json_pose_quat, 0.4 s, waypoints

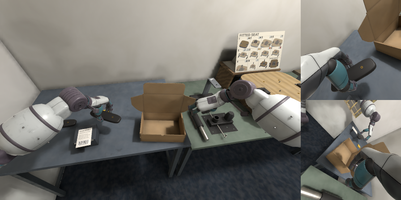R 657 -228 174, 37 4 -93, -13 99 -1, 35, tips 21 30 153, 30 85 154, 6 85 154. L 623 319 138, 0 2 -100, -97 24 1, 51, tips 21 -20 153, 33 -91 155, 9 -92 154. Base. Head 5 44. Camera 148 7 741, 72 6 -69, 9 -100 0
{"right": {"position": [0.657, -0.228, 0.174], "rotation": [0.190, -0.066, 0.980, 0.010], "gripper": 0.035, "thumb": [0.021, 0.030, 0.153], "index": [0.030, 0.085, 0.154], "middle": [0.006, 0.085, 0.154]}, "left": {"position": [0.623, 0.319, 0.138], "rotation": [0.003, -0.616, 0.788, 0.008], "gripper": 0.051, "thumb": [0.021, -0.020, 0.153], "index": [0.033, -0.091, 0.155], "middle": [0.009, -0.092, 0.154]}, "base": [0.000, 0.000, 0.000], "head": [0.086, 0.768]}

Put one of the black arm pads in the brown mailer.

{"right": {"position": [0.657, -0.228, 0.173]}, "left": {"position": [0.610, 0.176, 0.134], "rotation": [0.008, -0.727, 0.687, 0.005], "gripper": 0.036, "thumb": [0.022, -0.044, 0.149], "index": [0.032, -0.076, 0.152], "middle": [0.009, -0.080, 0.151]}}
